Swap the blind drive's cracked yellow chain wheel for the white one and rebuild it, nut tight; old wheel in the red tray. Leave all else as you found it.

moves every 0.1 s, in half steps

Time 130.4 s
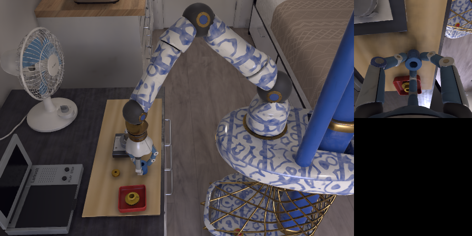C543 R467717421500600500584500446033t500477646i522513646m479512647e513602463

Rt500499500i496498500m499500500
Rt500501499i498499499m503498499
Rt500505498i494497497m507495497
Rt500507498i494497497m509495496
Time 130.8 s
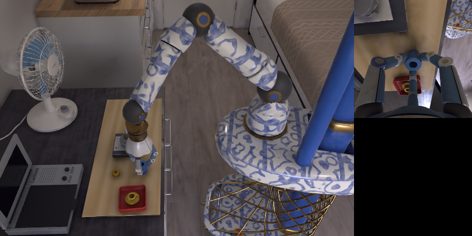C543 R467717421500600500584500446031t500477646i520512646m480512646e513602463

hold
R500490500i494497498
R500474500
R501452502
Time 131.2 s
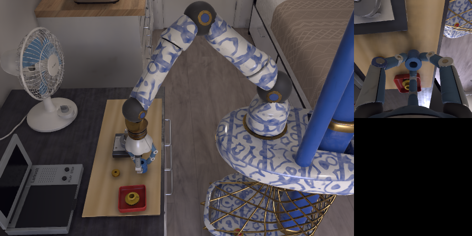C543 R467715421500600500584500446030t500478646i521512646m480512646e514601463

R499430503m508495497
R495414510i493496497
R490404519t500507497i492495497m509494496
R479410540t500508497i491495496m510493495
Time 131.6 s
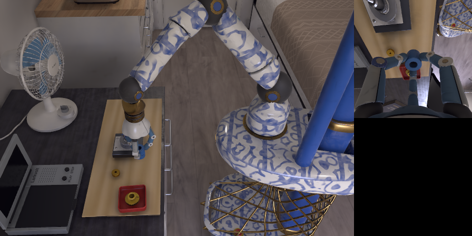C543 R465695424500600500584500446030t500478646i520511646m480512646e522594465

R466426562
R455452584
R446478593
R449500590
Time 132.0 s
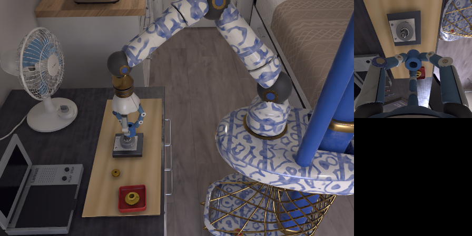C543 R455687441500600499584499446030t500478646i520511646m480512646e524593472

R456516576
R473518553
R488514524
R498506505
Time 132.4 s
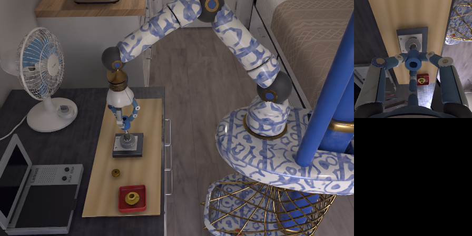C543 R450690450501600499584499446030t500478646i520511646m480512646e521597477

hold
R500500500
hold
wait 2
R501510497
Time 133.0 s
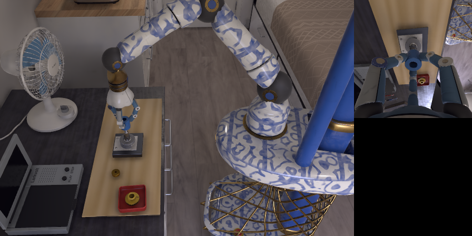C543 R450690450500600500584500446030t500478646i520511646m480512646e521597477

R501522497
R499528498
R500528500501500502500
R502530499
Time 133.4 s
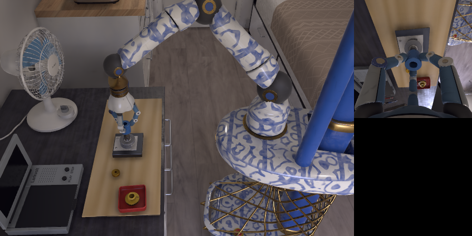C543 R451696450500600500584500446030t500478646i520511646m480512646e519599477

R500532500
R500534500
R500534500
R500528500
